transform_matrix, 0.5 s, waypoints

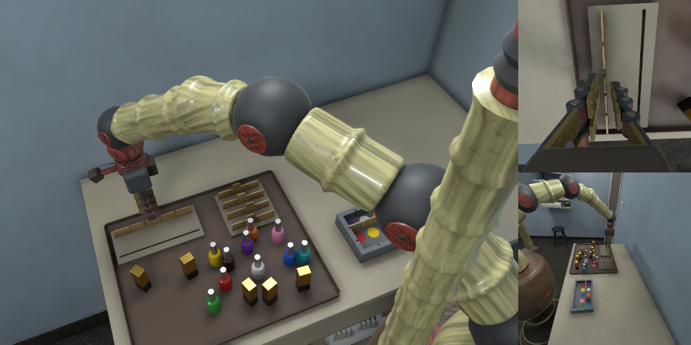R 459 631 77, 0 -1 -100, -93 -36 0, 16. Base. Camera -234 344 1011, 65 2 -76, -1 -100 -3
matrix: 0.361 -0.932 0.000 0.459 -0.932 -0.361 -0.008 0.631 0.008 0.003 -1.000 0.077; gripper: 0.016
base: 0.000 0.000 0.000

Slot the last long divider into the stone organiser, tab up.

matrix: 0.361 -0.932 0.001 0.459 -0.932 -0.361 -0.008 0.631 0.008 0.002 -1.000 0.062
